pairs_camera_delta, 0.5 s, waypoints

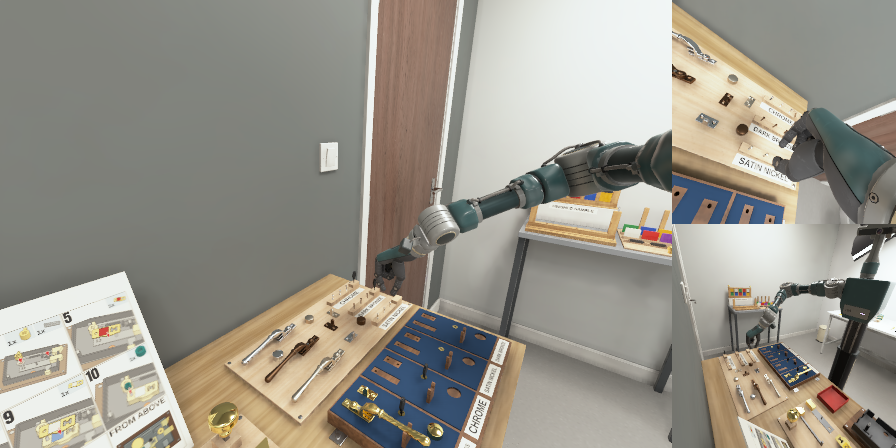R 135 167 789, -2 95 32, -73 -23 65, 6, tips 15 31 124, 16 62 125, 6 43 74, -10 41 66, -22 39 59. Base. Camera 484, 1 -95 -30

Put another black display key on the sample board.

position x=-17 y=-25 z=+100 rotation rx=-0.4 ry=+0.6 rz=-0.2 grip=-1 thumb thumb_x=+0 thumb_y=+0 thumb_z=+0 index index_x=+0 index_y=+0 index_z=+0 middle middle_x=+0 middle_y=+0 middle_z=+0 ring ring_x=+0 ring_y=+0 ring_z=+0 little little_x=+0 little_y=+0 little_z=+0
